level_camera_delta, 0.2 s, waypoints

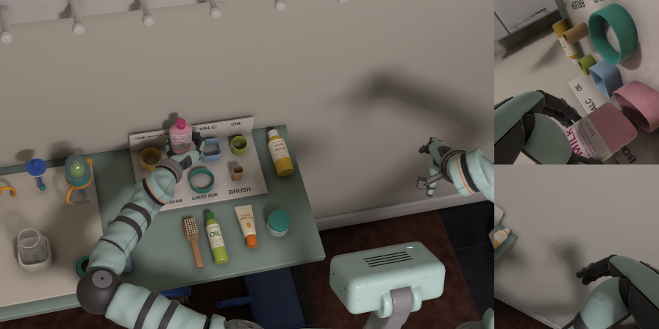R 518 1321 733, 0 100 0, 0 0 100, 81, tips 13 -10 103, 18 89 104, 3 90 105. L 12 1585 929, -22 34 91, -97 1 -24, 48, tips 13 -7 105, 18 -67 105, 3 -68 105. Base. Camera 1682, 9 87 48, 99 -11 0

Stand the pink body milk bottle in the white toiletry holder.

R500500500 L500499500500500500485t501477497i500514498m500509498 B500500500
